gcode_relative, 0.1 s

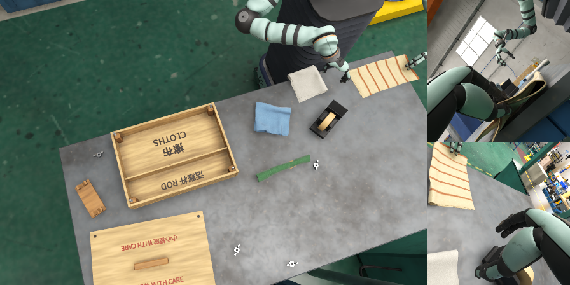R 388 -210 1003, 0 0 -100, 71 71 0, 60, tips 13 3 105, 18 76 105, 4 76 105. L 393 193 874, 6 -77 -63, -4 63 -77, 0, tips 14 -31 105, 19 -41 105, 2 -42 105. Base. Camera 842 -850 2091, -29 10 -95, 31 95 1

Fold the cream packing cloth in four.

T2 G91 G1 X-0.5 Y-3.1 Z10.9 A3.3 B0.4 C0.1 S0.0
